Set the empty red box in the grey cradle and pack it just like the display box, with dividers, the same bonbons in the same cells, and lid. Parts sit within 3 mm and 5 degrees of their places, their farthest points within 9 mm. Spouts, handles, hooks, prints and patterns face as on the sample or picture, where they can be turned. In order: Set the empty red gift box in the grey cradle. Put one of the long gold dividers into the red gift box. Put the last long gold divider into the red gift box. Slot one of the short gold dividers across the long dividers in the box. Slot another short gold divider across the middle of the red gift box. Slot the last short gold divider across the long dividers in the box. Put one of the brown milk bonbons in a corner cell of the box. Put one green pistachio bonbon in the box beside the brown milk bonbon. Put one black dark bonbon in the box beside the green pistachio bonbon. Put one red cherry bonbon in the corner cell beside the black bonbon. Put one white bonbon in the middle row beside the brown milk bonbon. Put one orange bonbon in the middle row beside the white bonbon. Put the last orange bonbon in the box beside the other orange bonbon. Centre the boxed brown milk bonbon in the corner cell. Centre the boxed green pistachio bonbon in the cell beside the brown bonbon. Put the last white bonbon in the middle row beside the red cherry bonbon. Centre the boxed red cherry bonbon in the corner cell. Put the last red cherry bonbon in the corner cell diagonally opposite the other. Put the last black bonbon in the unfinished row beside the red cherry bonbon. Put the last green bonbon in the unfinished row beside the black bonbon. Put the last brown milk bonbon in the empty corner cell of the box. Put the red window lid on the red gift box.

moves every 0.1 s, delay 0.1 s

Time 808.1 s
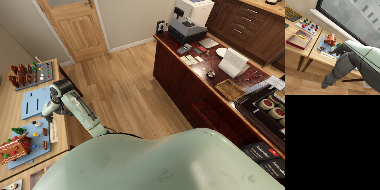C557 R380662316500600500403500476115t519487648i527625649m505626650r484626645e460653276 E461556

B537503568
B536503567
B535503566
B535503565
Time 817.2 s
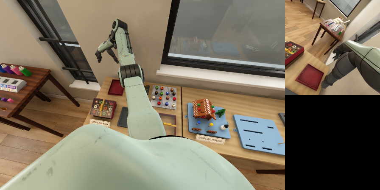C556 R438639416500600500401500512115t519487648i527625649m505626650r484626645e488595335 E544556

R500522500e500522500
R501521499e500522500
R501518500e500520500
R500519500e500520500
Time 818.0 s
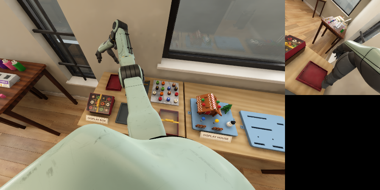C556 R439639416500600500401500512115t519487648i527625649m505626650r484626645e488595335 E544556

R500521500e500521500
R500521499e500521500
R500519499e500520500
R500518500e500519500
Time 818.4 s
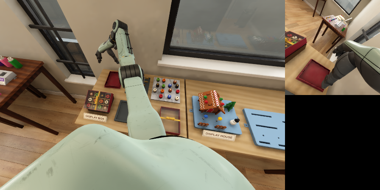C556 R439640416500600500401500512115t519487648i527625649m505626650r484626645e488594335 E544556

R500519500e500519500
R501518500e500519500
R501519500e500520500
R500521500e500521500
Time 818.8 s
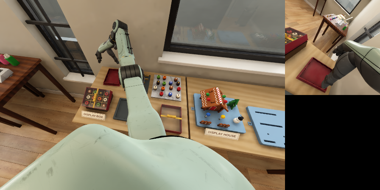C556 R439639416500600500401500512115t519487648i527625649m505626650r484626645e488595335 E544556

R500522500e500521500
R500520500e500521500
R500520500e500521500
R500521499e500522500
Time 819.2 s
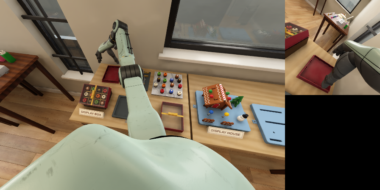C556 R439639416500600500401500512115t519487648i527625649m505626650r484626645e488595335 E544556

R500520499e500520500
R500519500e500518500
R500517500e500518500
R500518500e500519500
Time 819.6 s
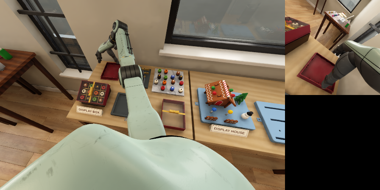C556 R439640416500600500401500512115t519487648i527625649m505626650r484626645e488595335 E544556

R500519500e500520500
R500518500e500520500
R500513500e500518501
R500509500e500512500
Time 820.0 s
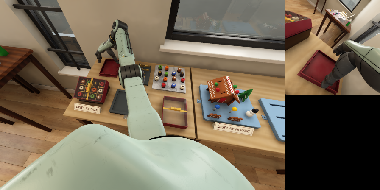C557 R438638416500600500401500512115t519487648i527625649m505626650r484626645e488595335 E544556

R501506499e499507500
hold
hold
R500500500
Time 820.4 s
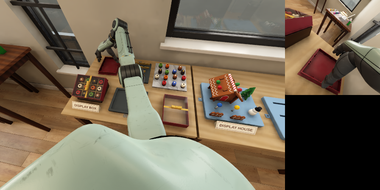C556 R439638416500600500401500512115t519487648i527625649m505626650r484626645e488594335 E544556

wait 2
Ri500501500
Rt500494498i500507497m500503498r500501499
Rt499484493i500518490m500513493r500508496
Rt499476486i500525483m500520487r500518489
Rt502477483i500524481m500521484r500525481
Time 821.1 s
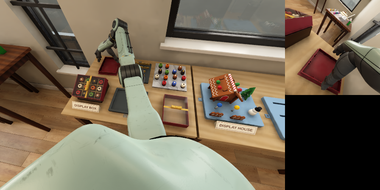C556 R439638416500600500401500512115t519476643i527635645m505634645r484631643e488594335 E544556

Rt501485487i500514486m500517485r500518485
Rt500492491i500508490r500508492
Ri500503496m500506495r500506494
Rm500502498
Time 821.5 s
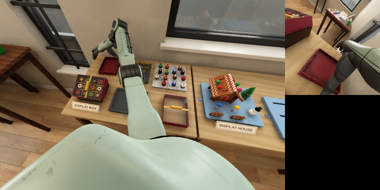C556 R439638416500600500401500512115t520457627i527655627m505654628r484652626e488594335 E544556

R500502500t500503501i500496504m500497503r500497503
R500508502t500507505i500493507m500492507r500491508
R500513503t500509509i500490509m500490509r500488511
R500516503501500499500t500511509i500489509m500489509r500490509
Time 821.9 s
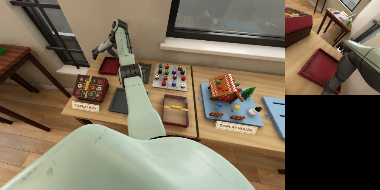C556 R439640417500600500401500512115t519461629i527650632m505650633r484649629e488593335 E544556

R500517501t500511508i500494505m500495505r500496504
R499516500t500502502i500495504m500495504r500497503
R500512500r500498501
R500506500t500498499
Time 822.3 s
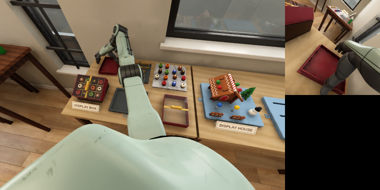C556 R438647417501600500401501512115t520470638i527641639m505642640r484642636e488594335 E544556

Rt500501500i500499501
Rt500503501
Rt500501500i500498501m500499501
Rr500498502
Rt500503502i500496503m500496503r500497503
